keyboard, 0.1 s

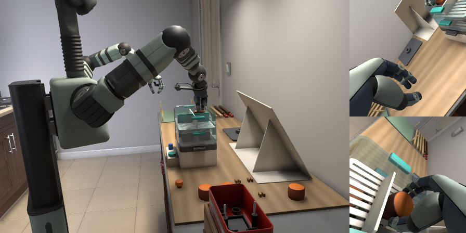R 96 256 1135, 1 100 -1, 25 0 97, 45, tips 13 9 105, 21 68 105, 5 67 105, -8 36 47. L -110 189 1388, 0 100 0, -100 0 5, 15, tips 12 -26 104, 20 -53 105, 5 -53 105, -8 -33 55. Base. Camera 462, -1 23 97, 100 6 0

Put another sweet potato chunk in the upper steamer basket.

R> z4 thumb 0 1 0 ring 0 -1 2
